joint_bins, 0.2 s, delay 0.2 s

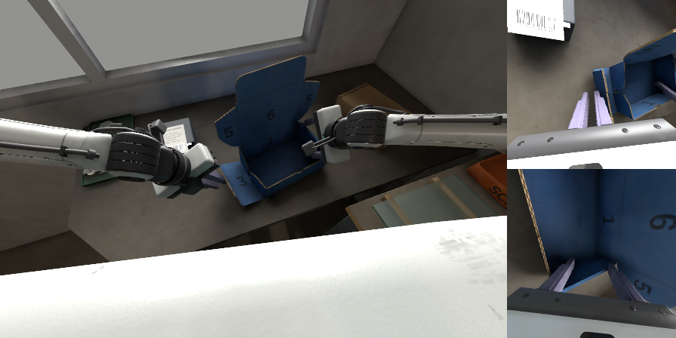R joints 77 58 -101 123 35 -62 -18, 503 -221 806, 60 5 -80, 79 16 60, 82. L joints 97 39 -119 129 56 -49 123, 386 61 804, 27 -33 -90, 30 -86 41, 15. Torso joints 312. Base. Head -7 59. Camera 135 -7 1266, 52 -6 -85, -12 -99 0

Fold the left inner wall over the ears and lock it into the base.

128 128 128 128 128 128 128 159 122 132 133 125 120 141 127 98 128 128 128 128 128 128
